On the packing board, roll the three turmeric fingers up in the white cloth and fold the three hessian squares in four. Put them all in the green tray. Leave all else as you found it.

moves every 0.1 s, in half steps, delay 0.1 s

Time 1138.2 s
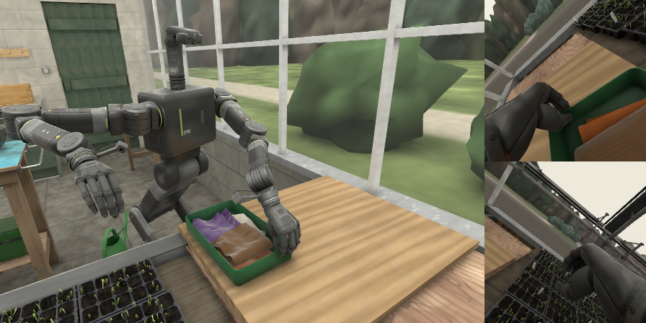C521 R428582393537582456552442437030t515524624i521569626m504569626r488570622l473572609e332546472 L524641427504600494446507584000t515460624i521446625m504445624r487445621l472446609e510581529

L491498508
L491498508500502500500
L489498506
L491498506
L491496506
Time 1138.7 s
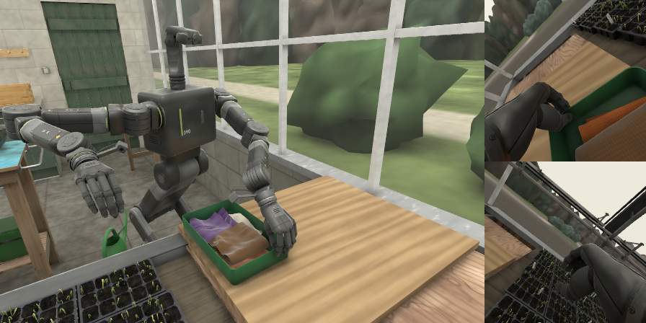C521 R428582393537582456552442437030t515524624i521569626m504569626r488570622l473572609e332546472 L522641428504600494447507584000t515460624i521446625m504445624r487446621l472446609e512582530

L491496508
L491498508
L491498506e502494500
L489496506500502500500t502487495i499507497l500501500
L491496506
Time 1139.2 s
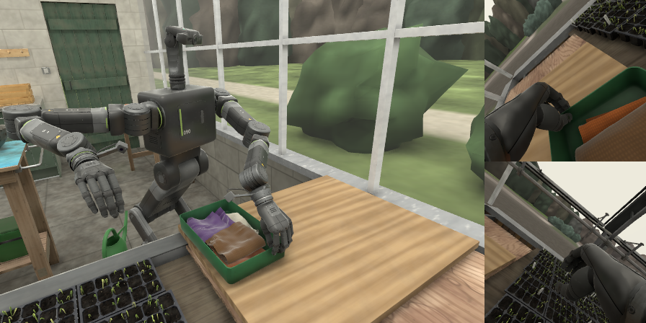C521 R428582393537582456552442437030t515524624i521569626m504569626r488570622l473572609e332546472 L519641429504600494447507585000t515460624i521446625m504445624r487446621l472446609e514582531

L493496505
L495496505
L494498503
L498498502
hold
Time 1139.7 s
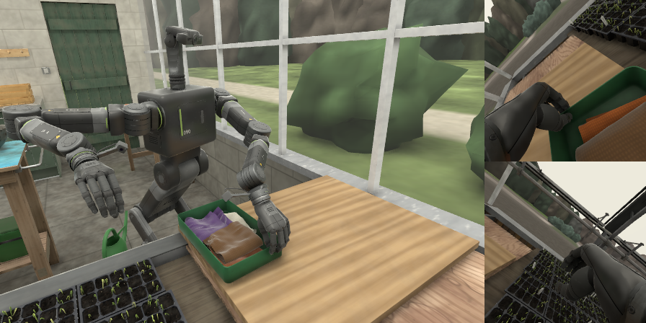C521 R428582393537582456552442437030t515524624i521569626m504569626r488570622l473572609e332546472 L518641430504600494447507585000t515459624i520446625m504445624r487446621l471446609e514582531

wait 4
L500496502500502500500
hold
L500496502500504500500
hold
L500498502498502500500
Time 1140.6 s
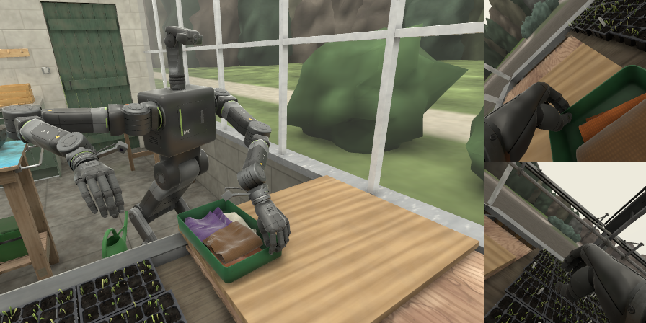C521 R428582393537582456552442437030t515524624i521569626m504569626r488570622l473572609e332546472 L518641430504600495449507586000t515459624i520446625m504445624r487446621l471447609e515582532

L500498500498502500500t501488496i500508497l501501500
L500498502500502500500
L498496502500504500500
hold
hold
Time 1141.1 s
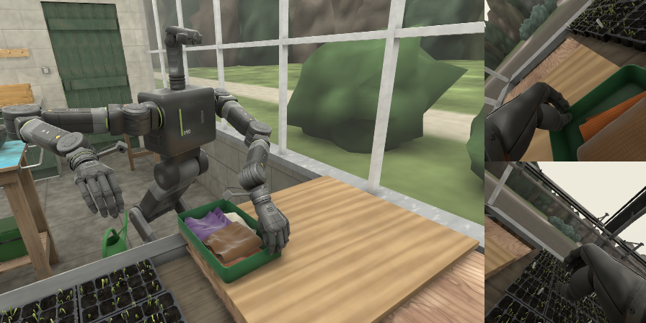C521 R428582393537582456552442437030t515524624i521569626m504569626r488570622l473572609e332546472 L517641429504600494452507587000t515460624i521445625m504446625r487446621l472447609e515582532

hold
Lt500491497i500506498
Lt500498499i500502499m500501500
Lt500501500i500499500m500499500r500499500l500499500
Lt500501500i500499500m500498500r500498500l500498500
Lt500501500i500498500m500497500r500497500l500497500
Lt500502500i500498500m500497500r500497500l500497500
Lt500507500i500494500m500494500r500493500l500493500
Lt500508500i500493500m500494500r500492500l499490500
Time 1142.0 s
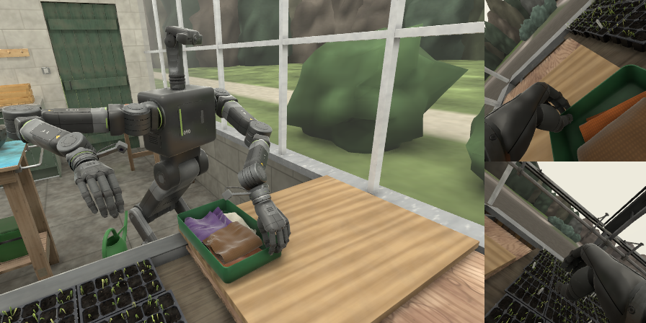C521 R428582393537582456552442437030t515524624i521569626m504569626r488570622l473572609e332546472 L517640429504600494452507587007t515464624i521441625m504441624r487442621l472443609e515582532

Lt500507500m500495501l499491500
Ll500494500
hold
Ll501499500
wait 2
Rt500497501i500503500m500504500r500503500l500503500 L502492502
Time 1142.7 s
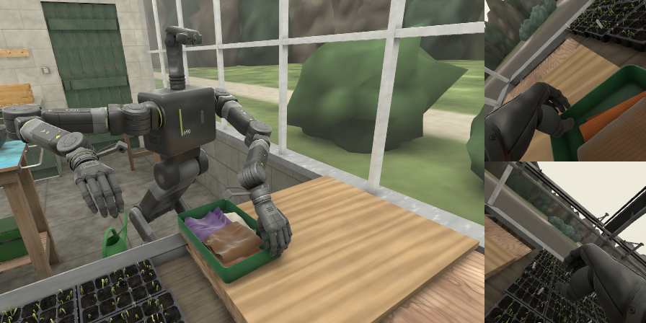C521 R428582393537582456552442437030t515524624i521569626m504569626r488570622l473572609e332546472 L517640429504600494452507587019t515471624i521436625m504436625r487436621l472433609e515582532

Rt500491501i500509500m500509500r500509500l500508500 L502486502
Rt500487500i500514500m500514500r500514500l501511500 L500480502
Rt500484500i500516500m500516500r500516500l500516500 L500474502
Rt500483500i500517500m500517500r500516500l500516498 L502470502
Rt500482500i500517500m500517500r500515499l499515496 L500472502
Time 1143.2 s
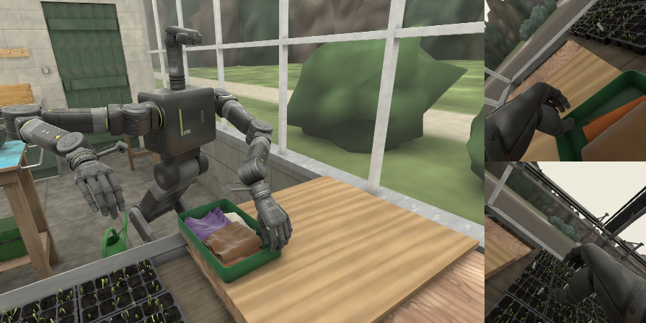C521 R428582393537582456552442437069t515505625i521589626m504589626r488589622l472591608e332546472 L518635429504600494452507587019t515471624i521436625m504436625r487436621l473433609e517580532

Rt500483498i500516499m500517499r500514499l500513494 L501472504
L503472506t500503500i500497500m500497500r500497500l500498500
Rt500494498i500505498r500506500l500505497 L506470511t500508500i500491500m500491500r500491500l500492500
Ri500502499r500505500 L507466515498498498500t500513500i500487500m500486500r500486500l500487500
Ri500501500 L509458527493496497500t500516500i500484500m500485500r500485501l500484500
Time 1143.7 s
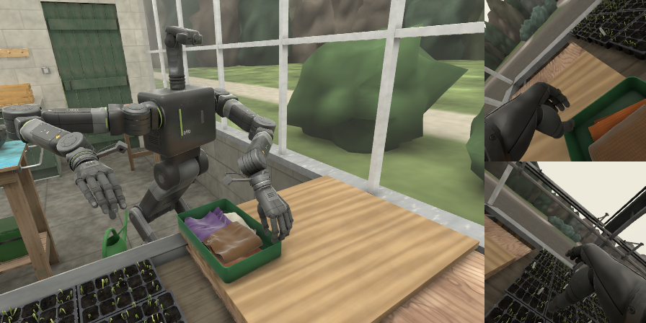C521 R428582393537582456552442437096t515488623i521605624m504606625r487605621l473602603e332546472 L518627431504600493451508587036t515478624i521428625m504427625r487427621l472425610e521577534

L514452538491496496500t500518500i500483500m500484500r500483500l500484499e548484536
L517450546489494494500t500518500i500483500m500483500r500483500l500485497e550482539
L517452548489494494500t500517500i500483500m500482500r500482500l500486495
L517454548491494494500t500516499i500484499m500482500r500484500l500489495
L517454548491494494500t500511498r500491500l500491495
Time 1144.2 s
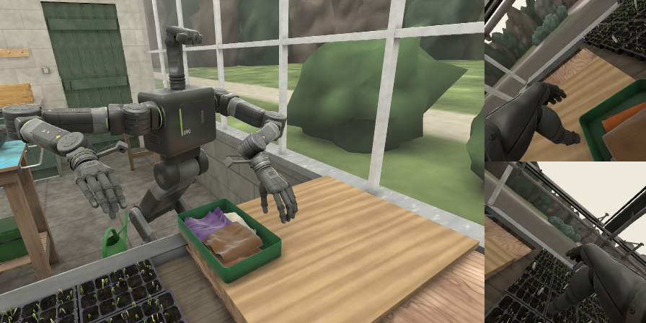C521 R428582393537582456552442437096t515488623i521606624m504606625r487607621l473602604e332546472 L523614442511598483447520583092t515506625i521399625m504399626r487399622l472400605e534574545

L518460551491496494500i500495499r500494500
L519466555491494496500
L518474560493494495500t500501500
L517480564495494495500e529494545
L517484564495494495500e528492548
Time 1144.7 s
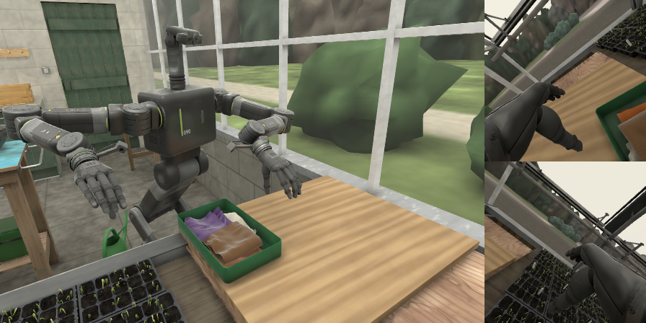C521 R428582393537582456552442437096t515488623i521606624m504606625r487607621l473602604e332546472 L527606457517596476444529578096t515512623i521395624m504394626r487393622l473398603e543573558

L517484564495494495500e526496550
L515486564495494497500e524500550
L517486564495494497500e522500551
L517486566495494495500e521498553
L517486564495494495500
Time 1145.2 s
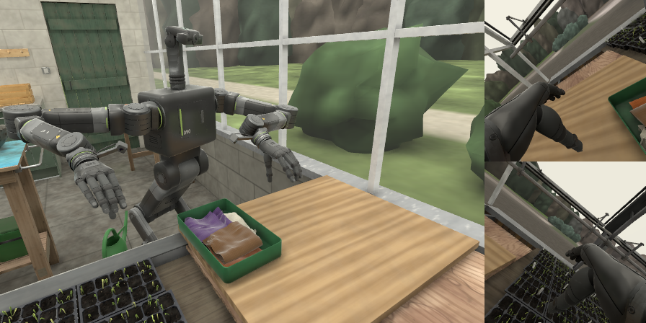C521 R428582393537582456552442437096t515488623i521606624m504606625r487607621l473602603e332546472 L531602475523593472442536573096t515512623i521395624m504394626r487393622l473398603e550572573

L517486564495496497500
L517486564495494497500
L517486564495494495500
L517486564495494495500e511492557
L517486564495494495500e509490557
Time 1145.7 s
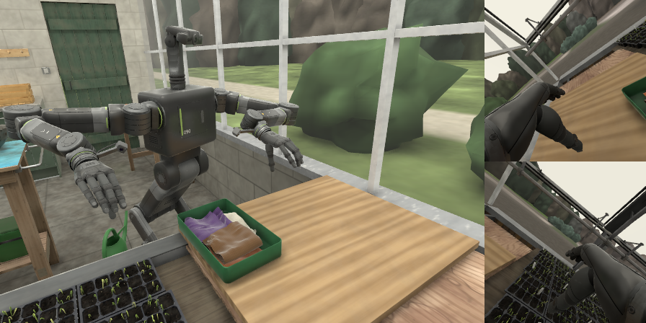C521 R428582393537582456552442437096t515488623i521606624m504606625r487607621l473603603e332546472 L536598492529590468440543567096t515512623i521395624m504394626r487393622l473398603e553572589

L516486560495494495500e504494554
L514490548e501496545
L510492531498498498500e500496531
L505496515
hold
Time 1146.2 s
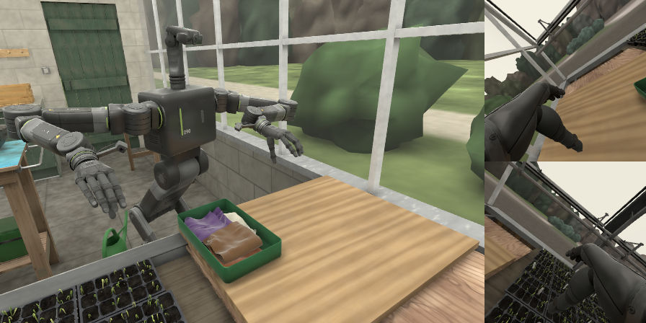C521 R427582393537582456552442437096t515488623i521606624m504606625r487607621l473603603e332546472 L538596503532588466439547564096t515512623i521395624m504394626r487393622l473398603e554571600

hold
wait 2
L504500501
L506502499
hold
hold
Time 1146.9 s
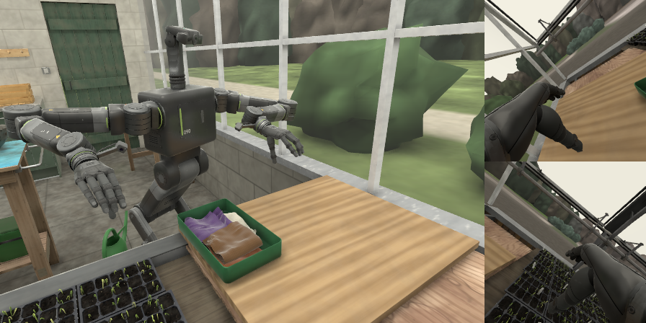C521 R428582393537582456552442437096t515488623i521606624m504606625r487607621l472603603e332546472 L539596503532588467439547564096t515512623i521395624m504394626r487393622l473398603e554571600

hold
hold
hold
hold
hold
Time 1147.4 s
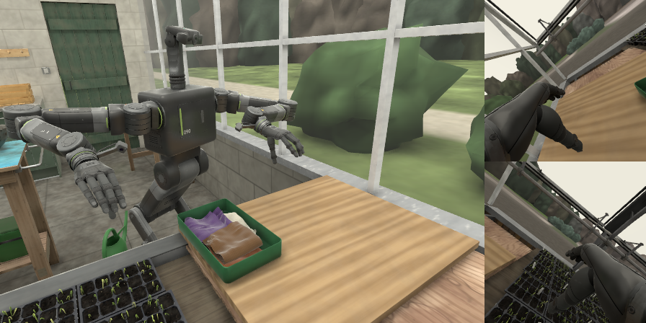C521 R428582393537582456552442437096t515488623i521606624m504606625r487607621l472603603e332546472 L539596503532589467439547564096t515512623i521395624m504394626r487393622l473398603e554571600

hold
hold
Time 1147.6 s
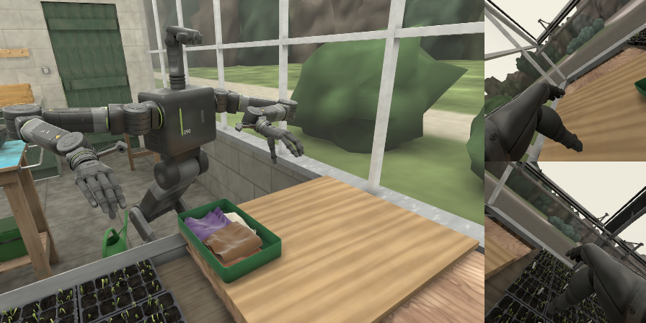C521 R428582393537582456552442437096t515488623i521606624m504606625r487607621l472603603e332546472 L539596503532589467439547564096t515512623i521395624m504394626r487393622l473398603e554571600

hold
hold
hold
hold
hold
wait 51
done
